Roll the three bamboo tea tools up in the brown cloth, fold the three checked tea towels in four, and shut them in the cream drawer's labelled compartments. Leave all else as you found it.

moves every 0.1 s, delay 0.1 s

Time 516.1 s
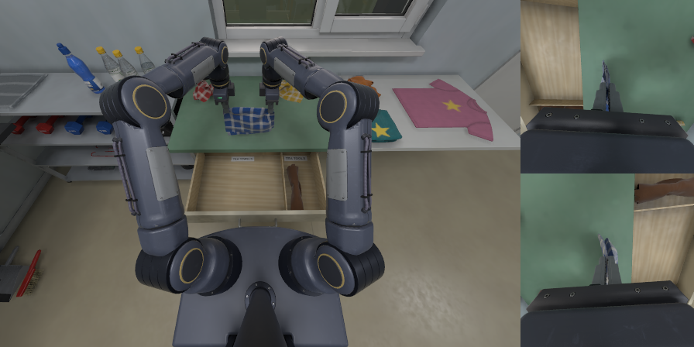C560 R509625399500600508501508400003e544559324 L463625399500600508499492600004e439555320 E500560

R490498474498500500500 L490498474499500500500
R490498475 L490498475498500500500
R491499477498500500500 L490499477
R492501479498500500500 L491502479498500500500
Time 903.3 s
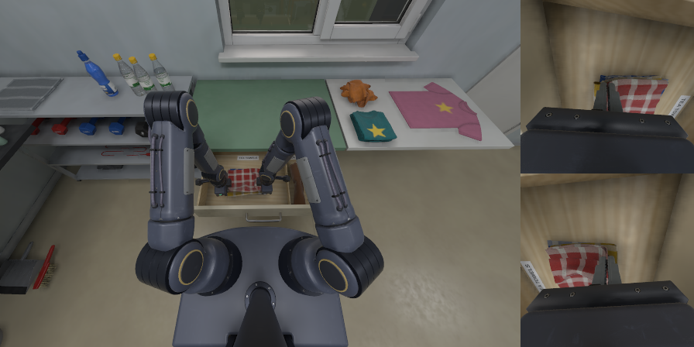C560 R505704346494599510505510401003e525570327 L456704343505599510495490599003e450568330 E500560

R500501498 L500501498
hold
R500500499
hold
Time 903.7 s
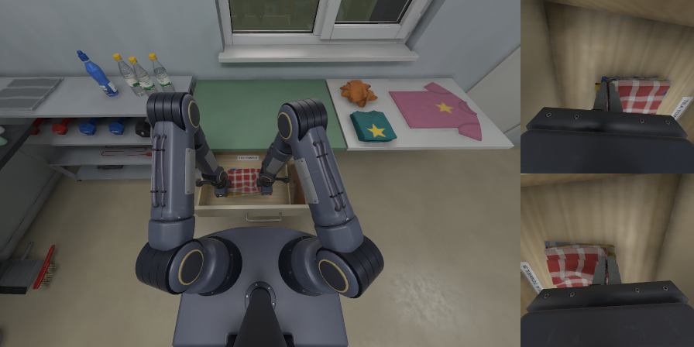C560 R505705345494599510505510401003e523571327 L456705343505599510495490599003e450569331 E500560

hold
R501499498500500500510 L501499499500500500510
R501499497500500499513 L501499498500501501513
R500499496499501499500 L500499496499501502500
R500499496498502499521 L500499495499501502521
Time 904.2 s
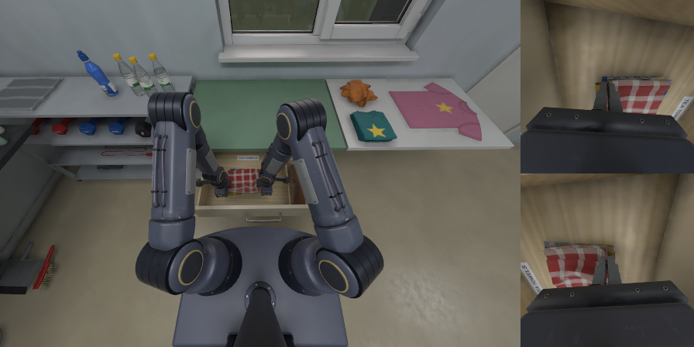C560 R505705345495599510505510401003e523571327 L456705342504599510496490599011e451569331 E500560

R501499496499502498500 L501499495498501501500
R500499495499501498511 L500499495498501501507
R500499494498501498500 L500498495499501502500
R501499495498501499504 L501499495499501502505
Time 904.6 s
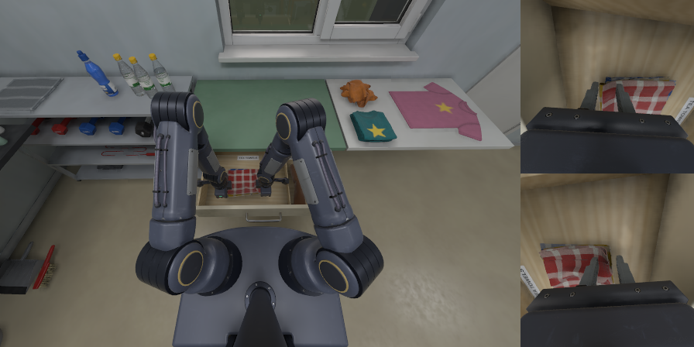C560 R505705343498600507503507400032e522571327 L456705340502600507497493600031e453568330 E500560

R501499496499501499500 L501499495498501501500
R500499496499501499500 L500499496498501501500
hold
hold
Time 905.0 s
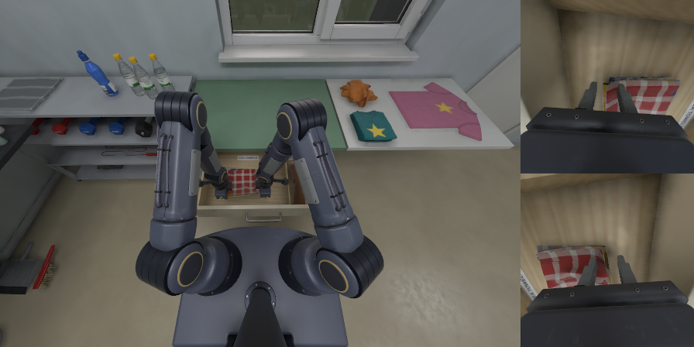C560 R505705341500600505501505400036e523571327 L456705339500600505499495600036e455568330 E500560

R500499498 L500499498
R500499497 L500499497
R500499495499500500500 L500499495499500500500
R500499492498500500500 L500499492498500500500
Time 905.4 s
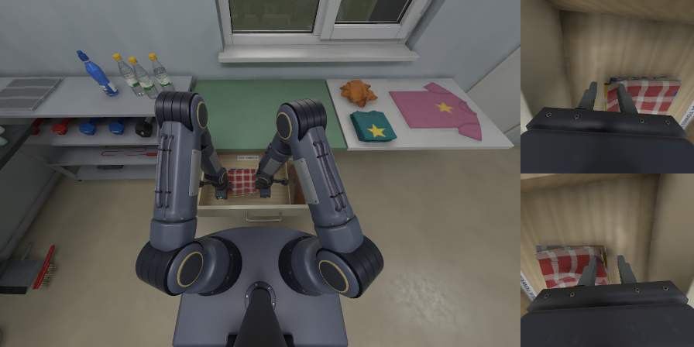C560 R505705341500600505501505400036e523570327 L456705338500600505499495600036e455568330 E500560

R501498490497500500500 L501498490498500500500
R501497490497500500500 L501497490498500500500
R500497491 L500497491498500500500
R500497493499500500500 L500497493498500500500
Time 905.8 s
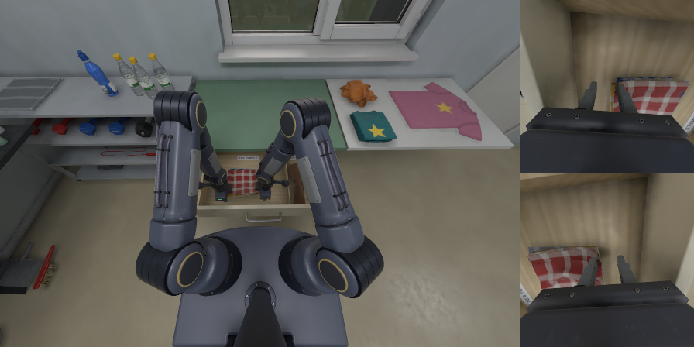C560 R505704337500600501501501400036e525570327 L456704334500600502499498600036e455567329 E500560

R500495496 L500495496
R500492499 L500492499
R500489499 L500489500
R501486499 L500486500
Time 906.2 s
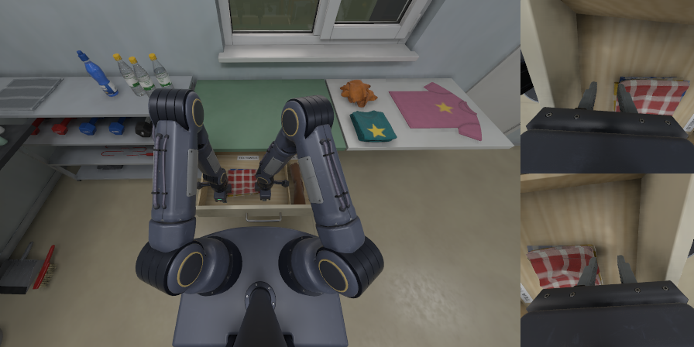C560 R505701336500600500501500400036e525568327 L456702333500600500499500600036e454565328 E500560

R501484499 L501483499
R500482500 L501481499
R500481500 L500481499
R501480500 L500480500
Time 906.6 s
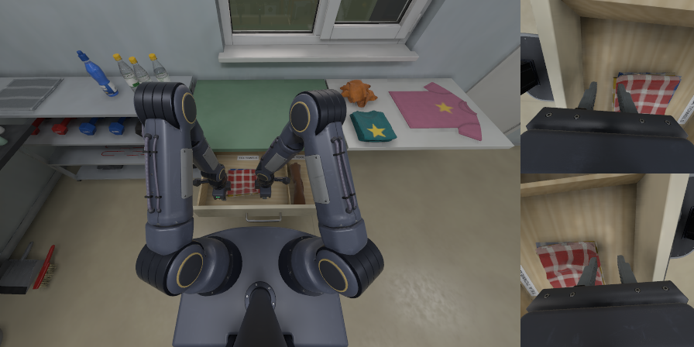C560 R505694336500600501501501400036e529563325 L456694333500600500499500600036e453559324 E500560

R500476502 L500476502
R500472505 L500473505e496479481
R500469507 L500469507e495478478
R500468508 L501467509e492479477
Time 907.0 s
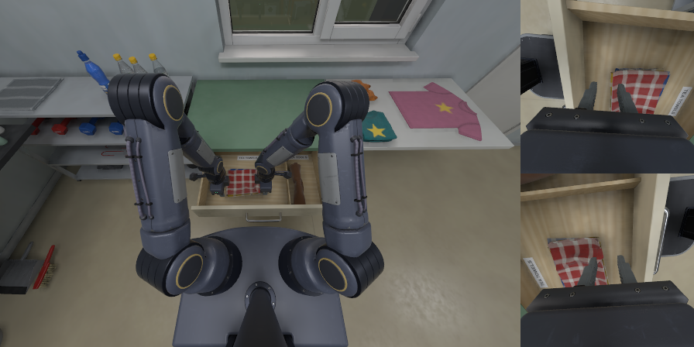C560 R505684338500600500501500400036e536556321 L456684335500600500499500600036e450551317 E500560

R500469509 L500468509
R500470509 L500471508
R500473508 L500474508
R501479506 L501479507
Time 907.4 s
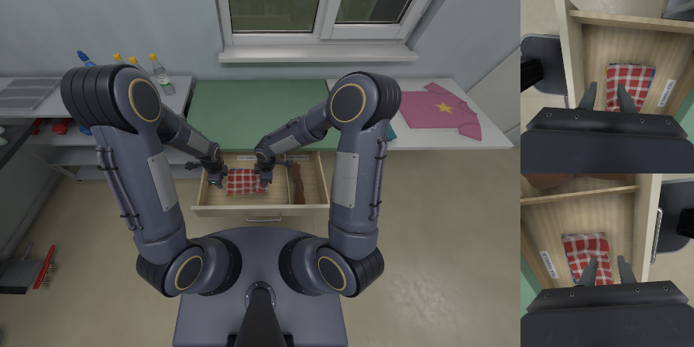C560 R505670342500600500501500400036e544550317 L456670339500600500499500600036e447542307 E500560

R500487504 L501486504
R500493501 L500493501
L500497500
hold
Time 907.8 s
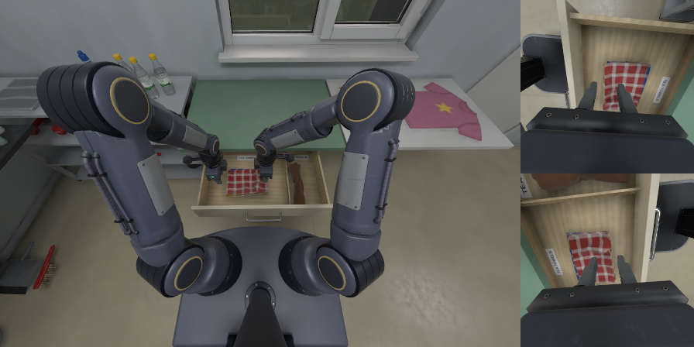C560 R505665343500600500501500400036e547548314 L456665341500600500499500600036e445539303 E500560

hold
hold
B496499500
B484497500
B468494500
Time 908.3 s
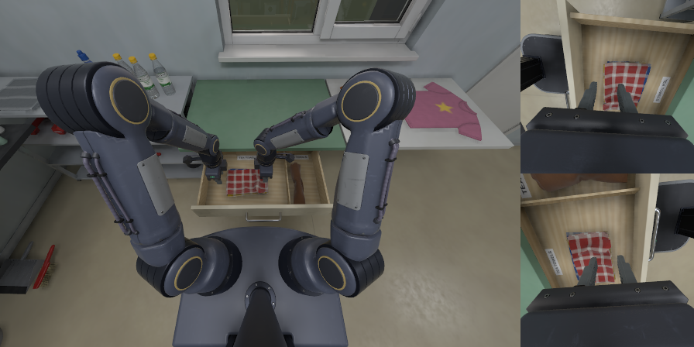C560 R505666343500600500501500400036e547547314 L456666340500600500499500600036e445539302 E500560

B457492501
R501498498 B452490501
B456491500
B468494500
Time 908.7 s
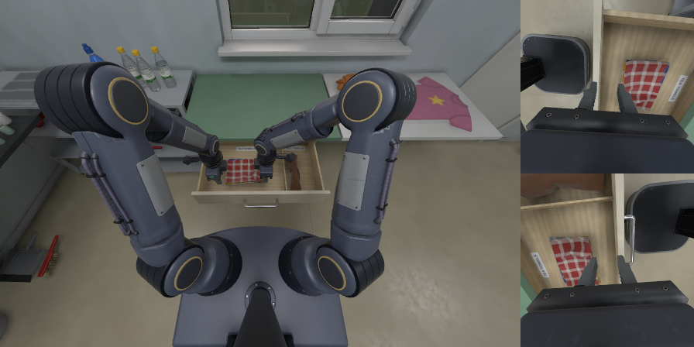C560 R505665343500600501501501400036e547547317 L456665341500600500499500600036e444539305 E500560

B483497500
hold
hold
hold
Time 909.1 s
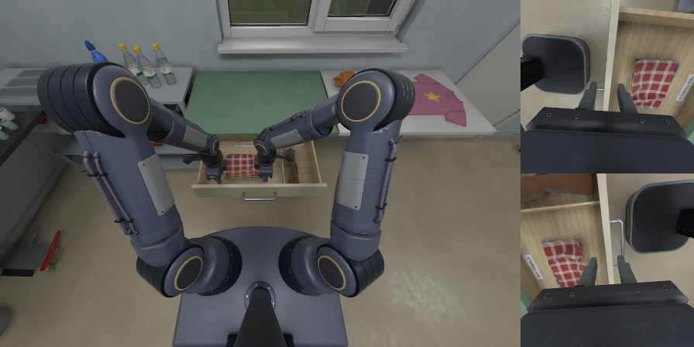C560 R505665344500600500501500400036e548548315 L456665341500600500499500600036e445539303 E500560

hold
R500499496501500499500 L497497498501499500500
R499500495502500499500 L493496500501499500504
R498501493503500498500 L489495501502498500500
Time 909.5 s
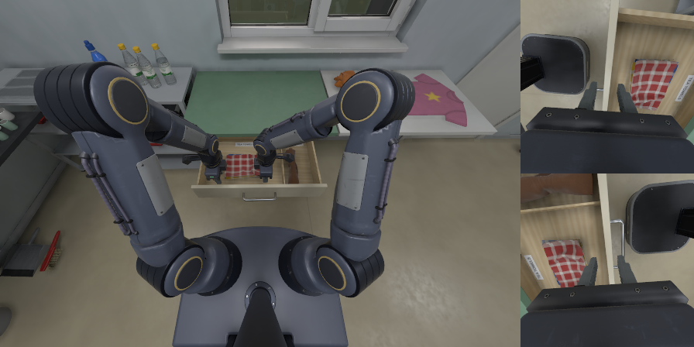C560 R504665343501600501501501400036e547547314 L455665341500600501498499600036e444539302 E500560

R498501491504501498500 L487494501502497500500
R498501489504501497500 L485492501503497500500
R498501489504500497500 L483491501503497500507
R497501489505500497500 L482491501503497500500
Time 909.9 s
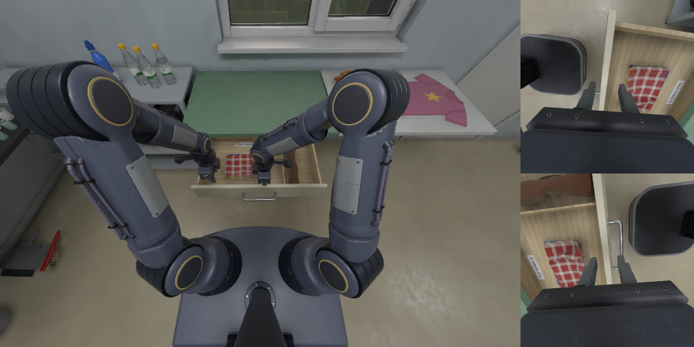C560 R504666339504600507501507400036e542545311 L449662342500600504494496600044e441537299 E500560

R497501488505500496500 L482491501503496500500
R497501487505501496500 L481490501503496500500
R497502488506501496500 L480490501503496500504
R497503489506501496500 L481490502503496500500
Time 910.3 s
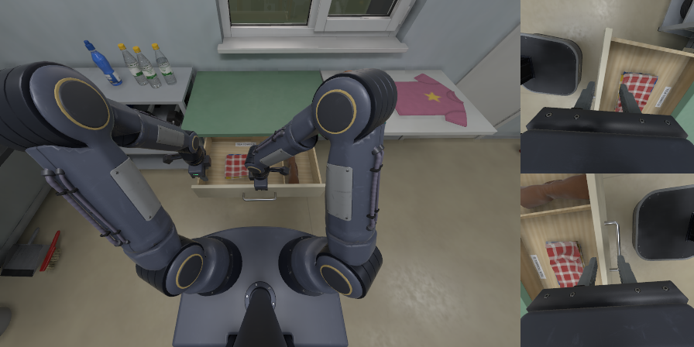C560 R502667334510599514500514401036e534543306 L441658342500600508489492599048e436535294 E500560

R497503490506500496500 L482490501503496500500
R497503491506500496500 L483490501503496500500
R497503492505501496500 L485491500503497500500
R497505493505501496500 L486492500503497500500
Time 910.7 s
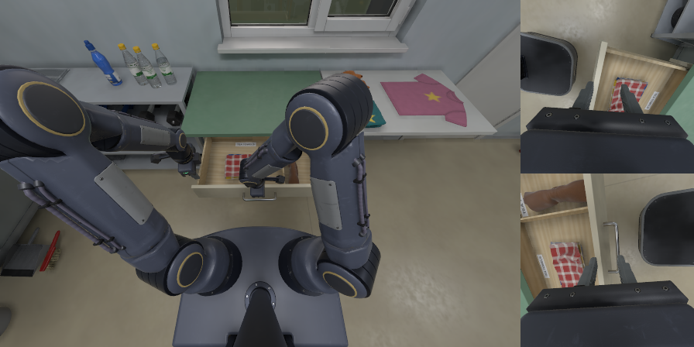C560 R501668331516596523501523403036e523542300 L433654343500599513483487598048e432534289 E500560

R497507494506501495500 L486492499503496500505
R496511495507502495500 L486491499503496500500
R495515495508502495500 L486491499503496499500
R495518495508502495500 L486491499503496499500
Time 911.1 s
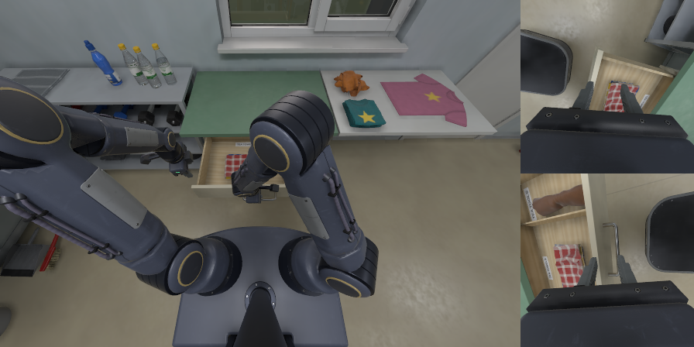C560 R499673329523592531500532405036e511545294 L427651343500599517478483596050e429533284 E500560

R495519496507502494500 L486491499503496500500
R496521496507503494500 L487491499503496500500
R496522496508503495500 L488491500503496499507
R496521495507502495500 L489492499503496499500
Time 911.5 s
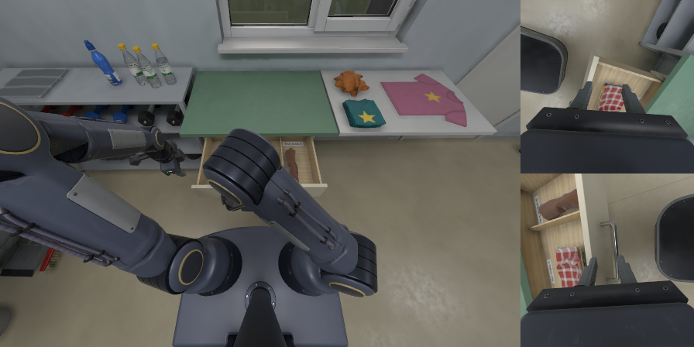C560 R497682327532586540500542409036e493555286 L421648343500598522472479594059e426532279 E500560

R495520496506502495500 L490492499503497499500
R496518497506502496500 L491493499502497500500
R497515497505502497500 L492494500502497500500
R499510498503501498500 L495496499
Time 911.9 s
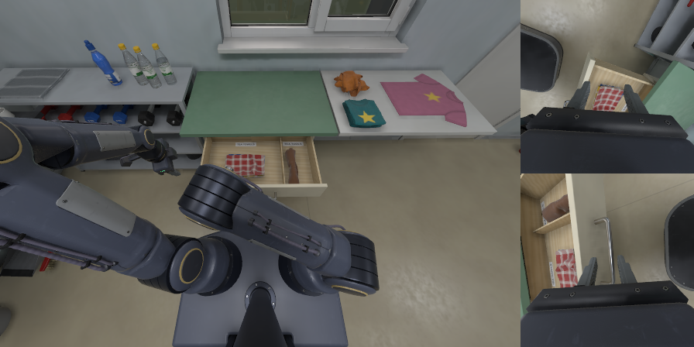C560 R495690326539579547501551414036e481567279 L416645343500597525467476591060e424531275 E500560

R499506498502501498500 L497497499501499500500
R500502499
L500498499
hold
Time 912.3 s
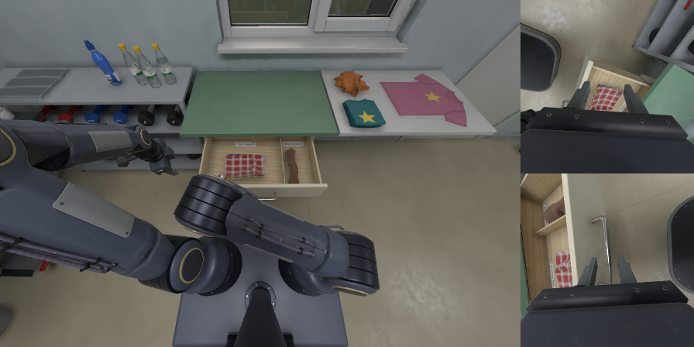C560 R494693325542577548501553415036e478572278 L414644343500596526465475590060e424531273 E500560

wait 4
R502500500 L502499500
hold
hold
hold
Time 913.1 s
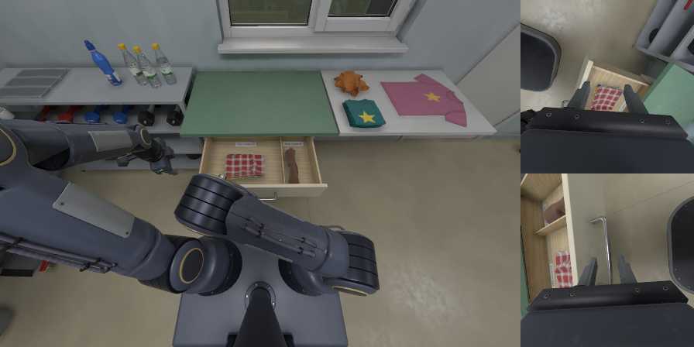C560 R495693326542577548501553415036e478572278 L415644343500596526465475590060e424531273 E500560

R501501500500500500496
R502503502
R504505503
R504505503
R505506503
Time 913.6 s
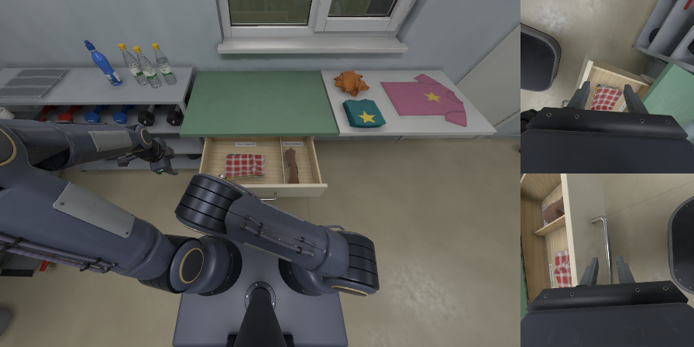C560 R495694326542577548501552415032e477573279 L415644343500596526465475590060e424531273 E500560

R505507503
R505507504
R505508505
R505508505
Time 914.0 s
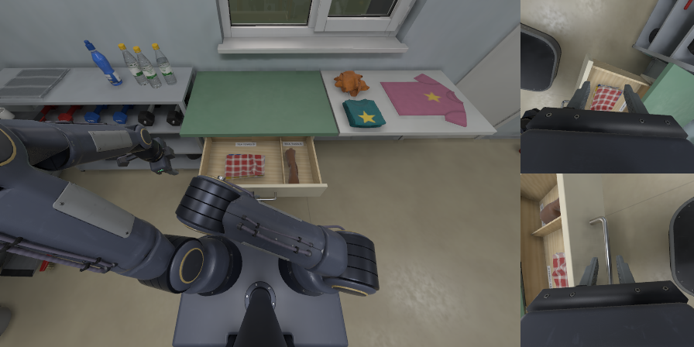C560 R497697328542577548501552415032e476577280 L415644343500596526465475590060e424531273 E500560

R506508505
R506508505
R505508505
R504507504
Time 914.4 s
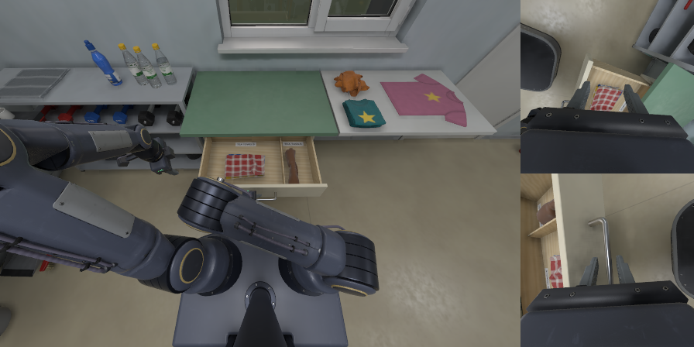C560 R499701331542577548501552415032e475581281 L415644343500596526465475590060e424531273 E500560

R504506503
R503504502
R502502501
hold
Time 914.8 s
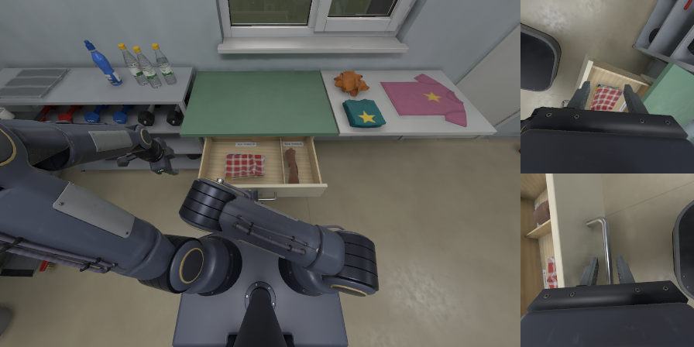C560 R501704333542577548501553415032e474584282 L415644343500596526465475590060e424531273 E500560

hold
R501500499500500501493
hold
hold
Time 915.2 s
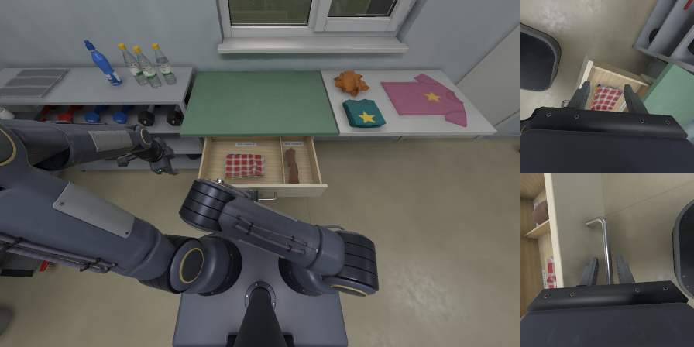C560 R501704333541578548500552415032e474584282 L415644343500596526465475590060e424531273 E500560

hold
hold
hold
hold
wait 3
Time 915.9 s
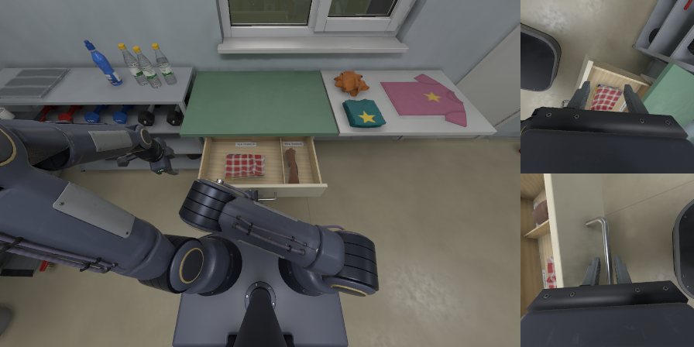C560 R501704333541577548500552415025e474584282 L415644343500596526465475590060e424531273 E500560

R501499500500500500490
hold
hold
R501499500501500500492
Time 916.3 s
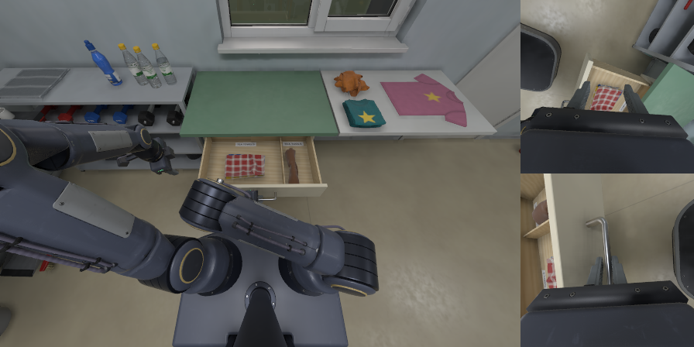C560 R501704333541578548500552415015e474584282 L415644343500596526465475590060e424531273 E500560

hold
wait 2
R501499499500501500494
hold
hold
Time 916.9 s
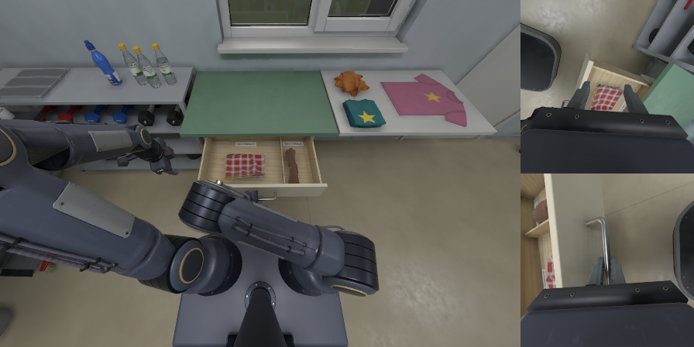C560 R501705333541577548502553415012e474584281 L415644343500596526465475590060e424531273 E500560

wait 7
R501499501
R501499502
R501499503
R501499505
R501499506501501501500
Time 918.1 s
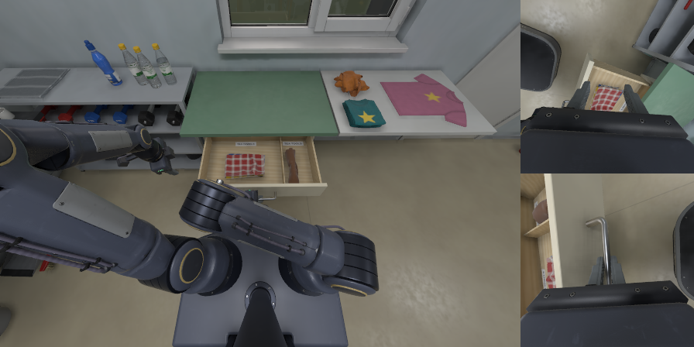C560 R501705333541577548502552415012e474584282 L415644343500596526465475590060e424531273 E500560

R501499507
R501499507
R501499507
R501499507
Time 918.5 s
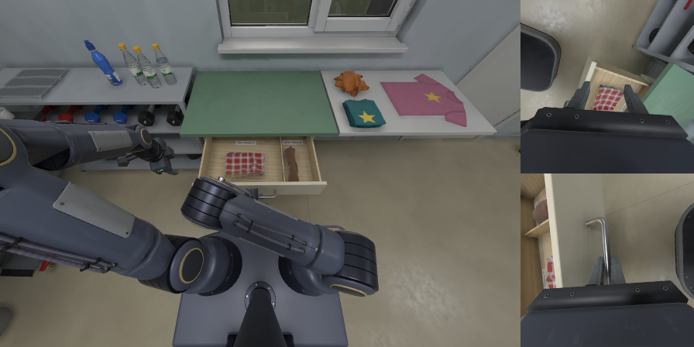C560 R501705336541577548502553415012e474585284 L415644343500596526465475590060e424531273 E500560

R501499508
R501499509502501501500
R501499509
R501499508
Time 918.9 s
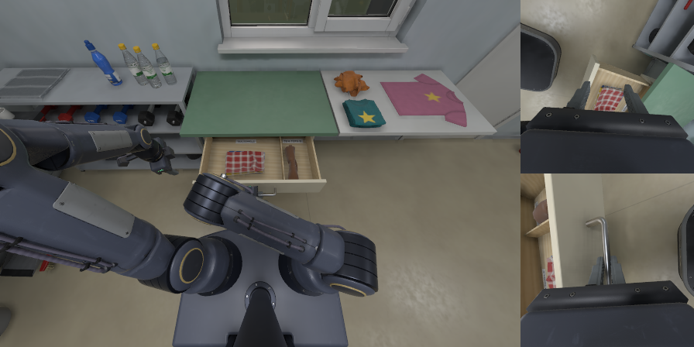C560 R501705339541577549502553415012e475585286 L415644343500596526465475590060e424531273 E500560

R501499509501501500500
R501499511
R501499512
R501499513502501500500
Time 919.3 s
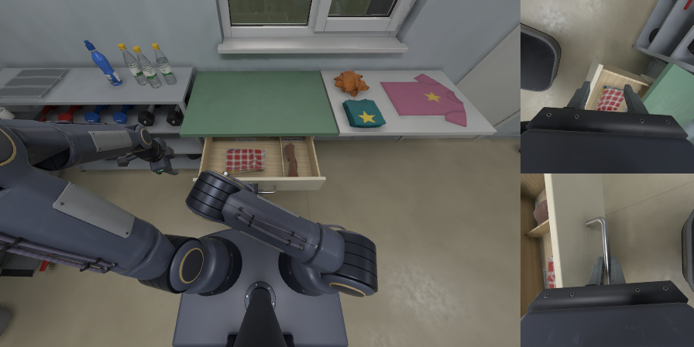C560 R501705343541577549502553416012e476585288 L415644343500596526465475590060e424531273 E500560

R501499513
R501499513
R501498514
R501498514502501501500
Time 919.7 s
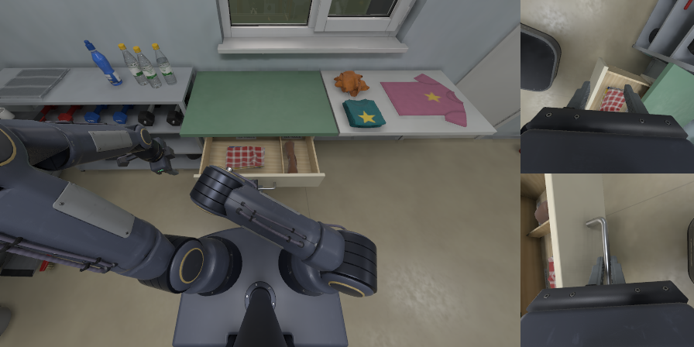C560 R501704348541576550502554416012e477586292 L415644343500596526465475590060e424531273 E500560

R501498515
R501498515
R501498515502501500500
R501498515
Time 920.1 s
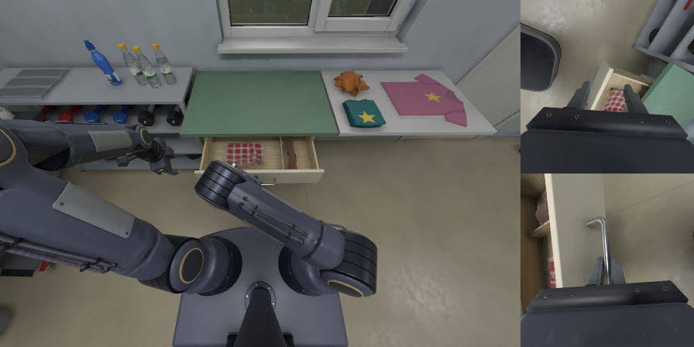C560 R500704354541576551502555417012e479587295 L415644343500596526465475590060e424531273 E500560

R501499514
R501499514
R501499514502501500500
R501498514
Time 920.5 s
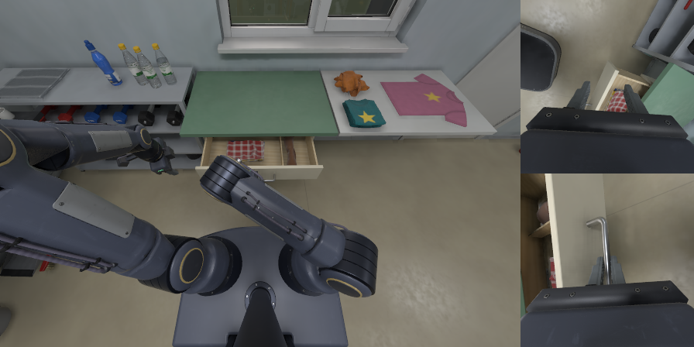C560 R500704360541575551502556417012e480588299 L415644343500596526465475590060e424531273 E500560

R501498514
R501499515502501501500
R501498515
R501499514
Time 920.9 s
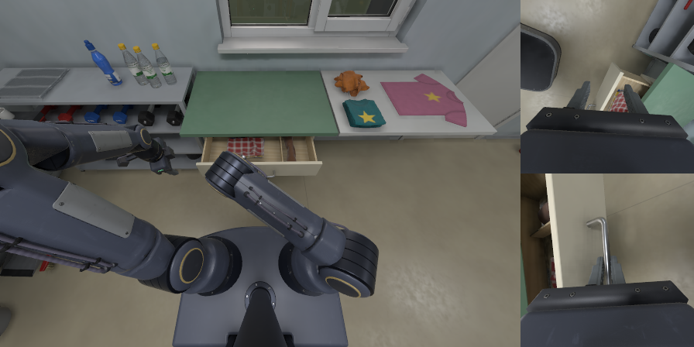C560 R500704366541575553502557418012e482589303 L415644343500596526465475590060e424531273 E500560

R501498515502501500500
R501498515
R501499515
R501499514
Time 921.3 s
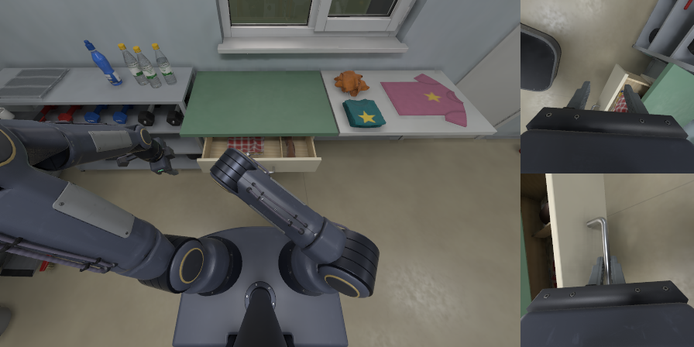C560 R500704372541574553502558418012e484591306 L415644343500596526465475590060e424531273 E500560

R501498514502501501500
R501499514
R501499515
R501499515502501500500
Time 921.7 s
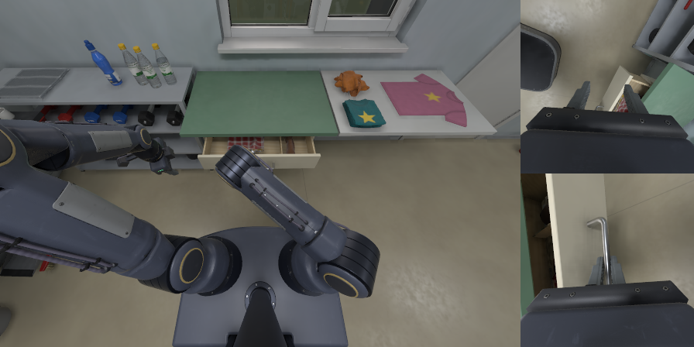C560 R500704378541573554502559419012e487593310 L415644343500596526465475590060e424531273 E500560

R501499514
R501499514
R501499515
R501499515502501501500
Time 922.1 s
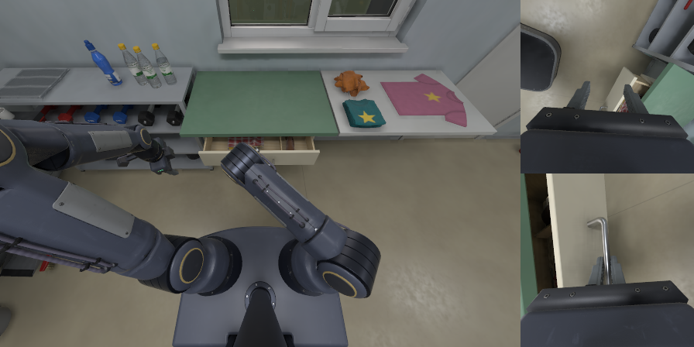C560 R500704384541573555502559420012e489595314 L415644343500596526465475590060e424531273 E500560

R501499514
R501499514
R501499514
R501499514502501501500
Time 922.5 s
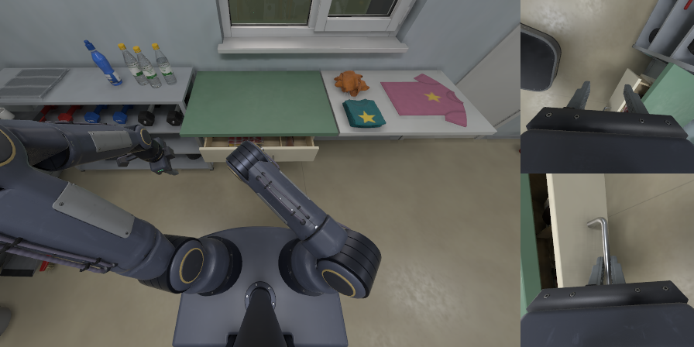C560 R500704390541572555502560420012e492597317 L415644343500596526465475590060e424531273 E500560

R501499514
R501499513
R501499512
R501499511502501500500
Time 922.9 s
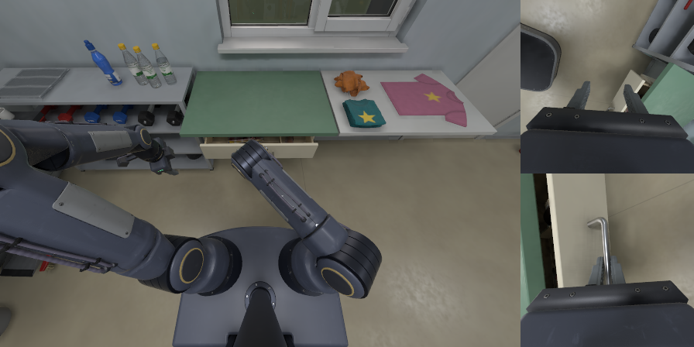C560 R500704396541572556501561421012e494600320 L415644343500596526465475590060e424531273 E500560

R501499510
R501499510
R501499510
R501499509
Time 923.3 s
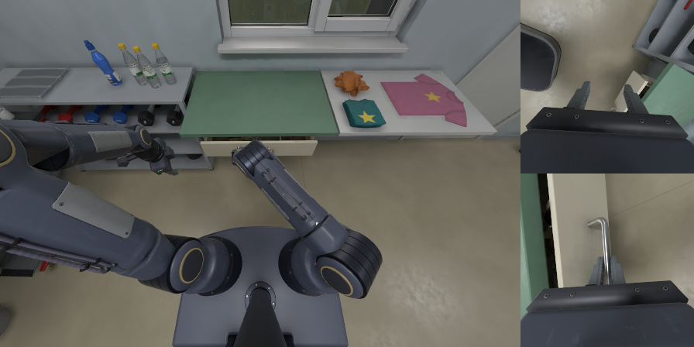C560 R500704401541571557502562422012e496602322 L415644343500596526465475590060e424531273 E500560

R501499508
R501499508502500501500
R501499508
R501499508
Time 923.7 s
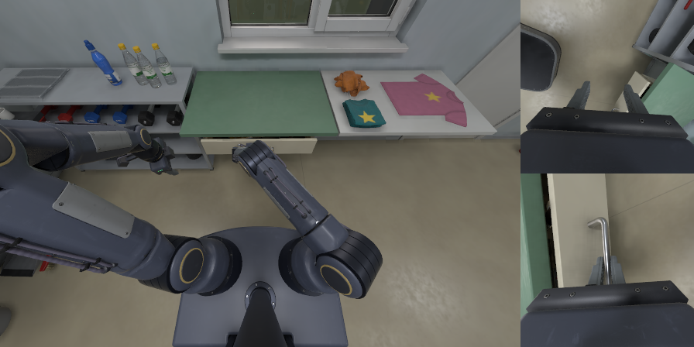C560 R499704404541571557502563422012e498604323 L415644343500596526465475590060e424531273 E500560

R501499508
R501499507
R501499505
R501499503501501501500
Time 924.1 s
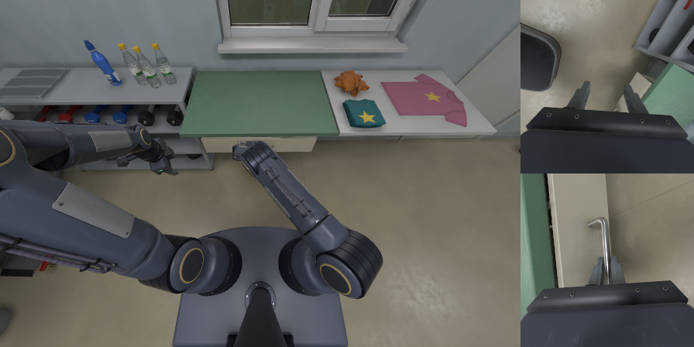C560 R499704408541570558502563422012e500607325 L415644343500596526465475590060e424531273 E500560

R501499501
R501499500
hold
hold
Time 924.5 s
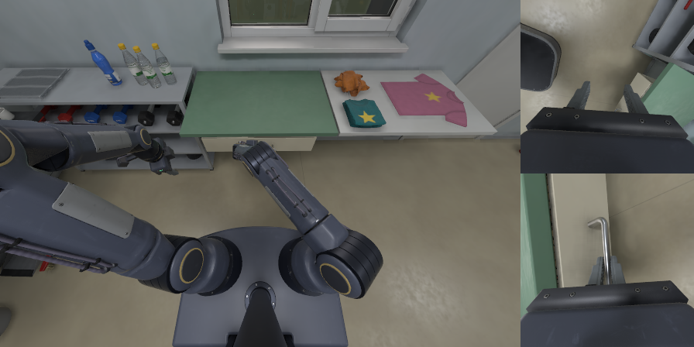C560 R499704409541570558502563423012e500607325 L415644343500596526465475590060e424531273 E500560

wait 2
R501499499
R501499500
R501499501
R501499500
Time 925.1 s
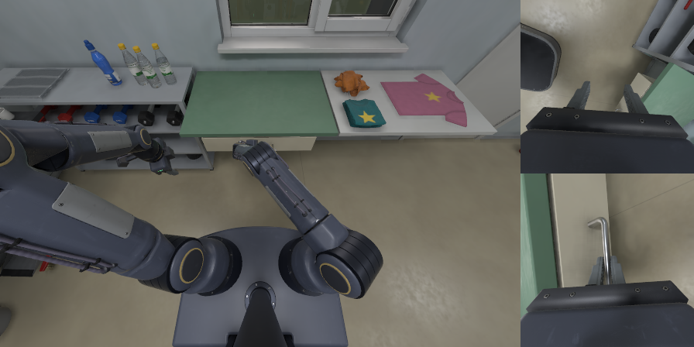C560 R499704410541570558502563423012e500608325 L415644343500596526465475590060e424531273 E500560

R501499500
R501499500
R501499501
R501499501
